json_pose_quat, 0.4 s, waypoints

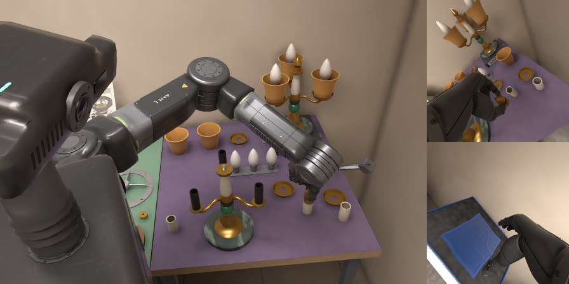R 340 -519 509, 0 0 -100, 100 0 0, 96, tips 15 -12 123, 21 106 124, 4 106 125, -13 107 122, -28 104 102. L 497 196 133, 0 0 -100, -41 -91 0, 11, tips 15 -29 124, 16 -66 125, 6 -45 63, -10 -42 56, -22 -41 51. Base. Camera 91 -308 811, 24 74 -62, 93 -37 -8
{"right": {"position": [0.340, -0.519, 0.509], "rotation": [0.001, 0.707, 0.707, 0.002], "gripper": 0.096, "thumb": [0.015, -0.012, 0.123], "index": [0.021, 0.106, 0.124], "middle": [0.004, 0.106, 0.125], "ring": [-0.013, 0.107, 0.122], "little": [-0.028, 0.104, 0.102]}, "left": {"position": [0.497, 0.196, 0.133], "rotation": [0.000, -0.977, 0.212, -0.002], "gripper": 0.011, "thumb": [0.015, -0.029, 0.124], "index": [0.016, -0.066, 0.125], "middle": [0.006, -0.045, 0.063], "ring": [-0.010, -0.042, 0.056], "little": [-0.022, -0.041, 0.051]}, "base": [0.000, 0.000, 0.000]}

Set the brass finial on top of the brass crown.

{"right": {"rotation": [-0.001, 0.707, 0.707, 0.000]}, "left": {"position": [0.480, 0.217, 0.166], "rotation": [0.001, -0.933, 0.361, 0.000], "gripper": 0.000, "thumb": [0.016, -0.036, 0.122], "index": [0.016, -0.059, 0.123], "middle": [0.006, -0.044, 0.063], "ring": [-0.010, -0.043, 0.055], "little": [-0.021, -0.040, 0.052]}}
